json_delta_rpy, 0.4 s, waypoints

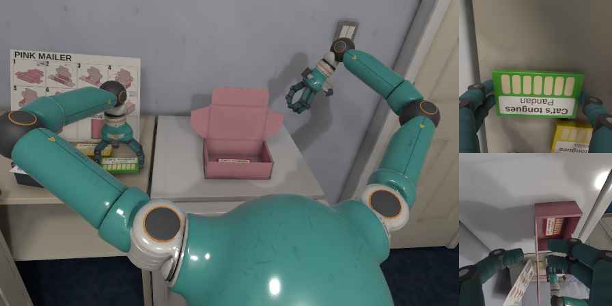R 572 -215 205, 6 53 -84, -99 12 0, 28, tips 0 -23 129, 12 22 131, -12 22 131. L 543 333 25, 1 0 -100, 4 100 0, 114, tips 0 68 146, 12 -63 147, -12 -63 147. Base. Camera -294 237 627, 80 -25 -55, -22 -97 11

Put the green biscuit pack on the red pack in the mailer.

{"right": {"position": {"x": -0.1, "y": -0.1, "z": 0.1}, "thumb": {"thumb_x": 0.0, "thumb_y": 0.1, "thumb_z": 0.0}, "index": {"index_x": 0.0, "index_y": 0.5, "index_z": 0.0}, "middle": {"middle_x": 0.0, "middle_y": 0.1, "middle_z": -0.1}}, "left": {"position": {"x": 0.1, "y": 0.1, "z": 41.9}, "rotation": {"roll": 0.0, "pitch": -0.1, "yaw": 0.0}, "grip": 0.79, "thumb": {"thumb_x": 0.0, "thumb_y": -14.8, "thumb_z": 2.8}, "index": {"index_x": 0.0, "index_y": 12.6, "index_z": 2.0}, "middle": {"middle_x": 0.0, "middle_y": 12.8, "middle_z": 1.8}}}
